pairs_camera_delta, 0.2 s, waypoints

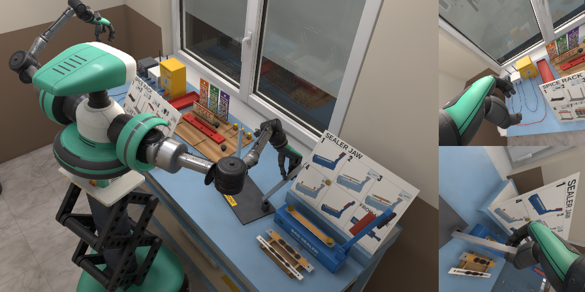R 269 120 1510, -1 100 5, 83 -2 55, 11, tips 15 33 124, 24 57 126, 6 59 125, -10 43 56, -22 42 51. L -535 -494 1805, -5 75 66, -59 51 -63, 44, tips 15 -17 125, 24 -76 125, 6 -76 125, -10 -40 66, -21 -39 59. Base. Camera 1317, 4 -75 -66

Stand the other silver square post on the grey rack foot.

R: position x=+0 y=+4 z=+2 rotation rx=-0.3 ry=+0.1 rz=-0.1 grip=-11 thumb thumb_x=+3 thumb_y=+26 thumb_z=-10 index index_x=-3 index_y=-15 index_z=-6 middle middle_x=+0 middle_y=-8 middle_z=-4 ring ring_x=+1 ring_y=-1 ring_z=+0 little little_x=+0 little_y=+0 little_z=+0 | L: position x=+0 y=+0 z=+1 thumb thumb_x=+0 thumb_y=+0 thumb_z=-1 index index_x=+0 index_y=+0 index_z=+0 middle middle_x=+0 middle_y=+0 middle_z=+0 ring ring_x=+0 ring_y=+0 ring_z=+0 little little_x=+0 little_y=+0 little_z=+0 | base forward=+0 left=+0 turn_left=+0.0
